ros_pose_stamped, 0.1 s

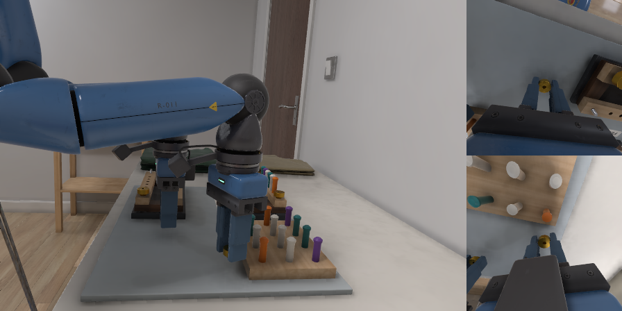R 448 -207 835, 0 0 -100, 12 -99 0, 24. L 395 -33 823, 0 0 -100, 19 98 0, 24. Base. Camera 232 -641 1067, 43 89 -18, 90 -42 7
right_pose: {position: {x: 0.4484, y: -0.2072, z: 0.8352}, orientation: {x: -0.998, y: -0.058, z: 0.000, w: 0.001}}
right_gripper: {position: 0.0242}
left_pose: {position: {x: 0.3947, y: -0.0326, z: 0.8229}, orientation: {x: 0.095, y: 0.996, z: 0.001, w: 0.001}}
left_gripper: {position: 0.0242}
base: {forward: 0.0000, left: 0.0000, turn_left: 0.000}

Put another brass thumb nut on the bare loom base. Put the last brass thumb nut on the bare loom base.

right_pose: {position: {x: 0.4471, y: -0.1790, z: 0.8740}, orientation: {x: -0.972, y: -0.236, z: 0.000, w: 0.001}}
right_gripper: {position: 0.0000}
left_pose: {position: {x: 0.3975, y: -0.0034, z: 0.8500}, orientation: {x: -0.058, y: 0.998, z: 0.002, w: 0.001}}
left_gripper: {position: 0.0000}
base: {forward: -0.0001, left: 0.0000, turn_left: 0.000}
